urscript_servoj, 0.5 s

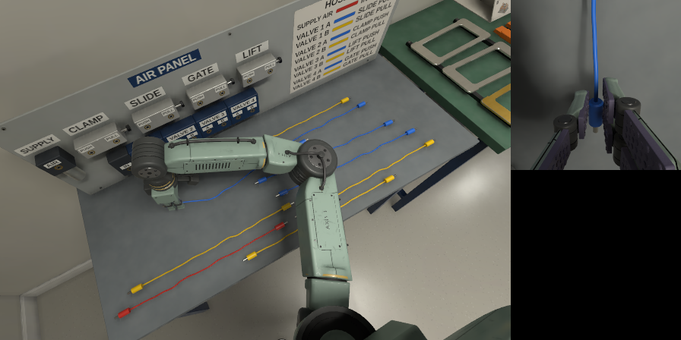R joints 34 91 -73 105 97 -98 0, 691 175 66, 3 14 -99, -95 30 1, 13. Torso joints 608. Base. Camera 337 38 753, 42 -15 -89, -48 -88 -8
servoj([0.5999, 1.5930, -1.2693, 1.8330, 1.6873, -1.7129, -0.0062])
rq_move(228)
set_torso([0.608])
set_base([0.000, 0.000, 0.0000])

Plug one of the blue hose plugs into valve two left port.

servoj([0.6492, 1.7037, -1.2577, 1.7958, 1.6851, -1.7443, 0.6663])
rq_move(254)
